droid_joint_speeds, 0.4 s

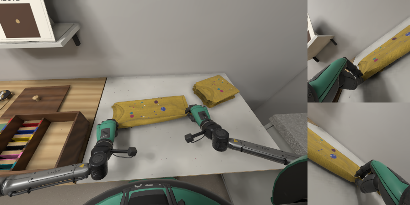R joints 5 69 -51 124 -37 -46 99, 421 -222 858, 50 5 -86, 86 8 50, 0, tips 16 46 121, 24 57 126, 5 56 125, -12 51 122, -28 53 109. L joints 33 58 -88 129 -36 -79 102, 375 151 859, 49 4 -87, -87 -7 -50, 0, tips 16 -41 125, 21 -55 127, 6 -53 126, -13 -47 121, -28 -49 109. Torso joints 322. Base. Head -5 48. Camera 101 -7 1372, 63 -6 -78, -9 -100 0

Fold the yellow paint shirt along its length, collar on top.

[-0.04, 0.02, 0.00, 0.01, -0.05, -0.01, 0.04, 1.00, 0.000, 0.000, 0.000, 0.000, 0.000, 0.000, 0.000, 0.000, 0.000, 0.000, 0.000, 0.000, 0.000, 0.000, 0.000, -0.03, 0.00, -0.02, 0.01, -0.05, -0.02, 0.01, 0.99, 0.000, 0.000, 0.000, 0.000, 0.000, 0.000, 0.000, 0.000, 0.000, 0.000, 0.000, 0.000, 0.000, 0.000, 0.000, 0.000, 0.000, 0.000, 0.000, 0.00, 0.00]
